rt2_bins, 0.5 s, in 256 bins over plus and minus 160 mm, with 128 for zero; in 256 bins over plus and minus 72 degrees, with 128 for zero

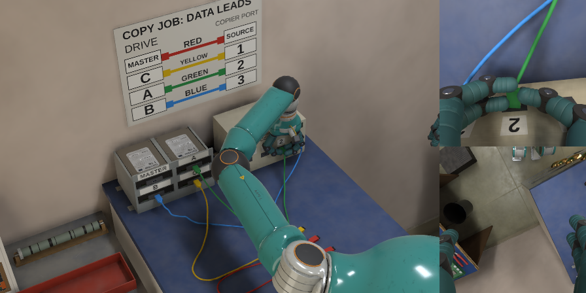R 333 -164 324, 0 0 -100, 0 100 0, 126, tips 0 -75 146, 12 74 147, -12 74 147. L 649 202 39, 9 -1 -100, -24 97 -3, 3, tips 0 13 129, 12 -3 130, -12 -11 130. Base. Camera -852 406 1290, 78 -1 -63, -4 -100 -4

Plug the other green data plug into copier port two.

0 128 128 128 128 128 128 0 128 128 128 128 128 128 128 128 128 124 124 127 128 128 128 223 128 145 135 128 108 133 128 114 133 128 128 128
